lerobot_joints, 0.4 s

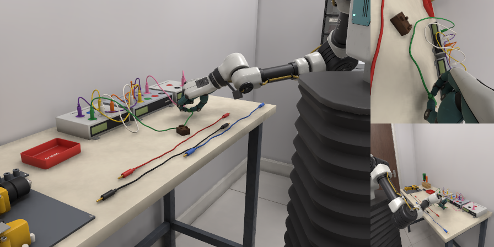R joints -20 45 109 11 -32 1, 427 -444 17, 34 -39 -85, 90 39 19, 2, tips 18 35 106, 19 57 108, 7 45 62, -10 43 56, -22 42 51. Torso joints 362. Base. Camera 377 741 390, 4 -94 -33, -100 -4 -1
{"j1.pos": -20.0, "j2.pos": 45.1, "j3.pos": 108.9, "j4.pos": 11.4, "j5.pos": -32.1, "j6.pos": 0.8, "grip.pos": 2, "thumb_x.pos": 18.2, "thumb_y.pos": 34.7, "thumb_z.pos": 106.2, "index_x.pos": 19.2, "index_y.pos": 56.9, "index_z.pos": 107.8, "middle_x.pos": 6.8, "middle_y.pos": 45.5, "middle_z.pos": 62.0, "ring_x.pos": -10.3, "ring_y.pos": 43.2, "ring_z.pos": 55.8, "little_x.pos": -22.1, "little_y.pos": 42.0, "little_z.pos": 51.1, "t1.pos": 362.0, "forward.pos": 0.0, "left.pos": 0.0, "turn_left.pos": 0.0}

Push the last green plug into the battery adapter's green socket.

{"j1.pos": -17.7, "j2.pos": 45.1, "j3.pos": 106.7, "j4.pos": 3.8, "j5.pos": -30.7, "j6.pos": 24.4, "grip.pos": 0, "thumb_x.pos": 18.9, "thumb_y.pos": 42.7, "thumb_z.pos": 102.2, "index_x.pos": 20.4, "index_y.pos": 49.0, "index_z.pos": 102.8, "middle_x.pos": 6.8, "middle_y.pos": 45.5, "middle_z.pos": 61.9, "ring_x.pos": -10.3, "ring_y.pos": 43.0, "ring_z.pos": 56.0, "little_x.pos": -21.7, "little_y.pos": 42.0, "little_z.pos": 51.1, "t1.pos": 362.1, "forward.pos": 0.0, "left.pos": -0.1, "turn_left.pos": 0.0}
